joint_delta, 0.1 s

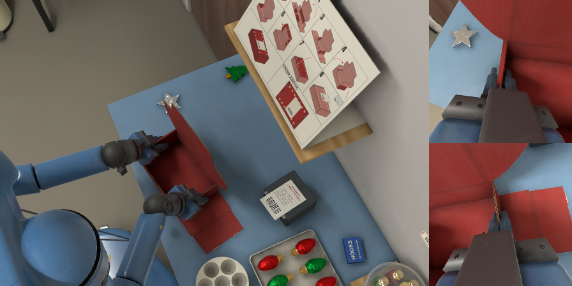R joints -30 -15 97 -28 -55 51, 432 -107 23, 60 -9 -79, -17 -99 -2, 6. L joints -23 -14 97 -24 -44 21, 468 116 40, 69 1 -72, -17 -97 -17, 18. Torso joints 775. Base. Camera 148 -522 1479, 28 32 -90, 71 -70 -3

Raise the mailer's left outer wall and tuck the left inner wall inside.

R497507473488505515494 L501500491471513521515 T499 B500500500
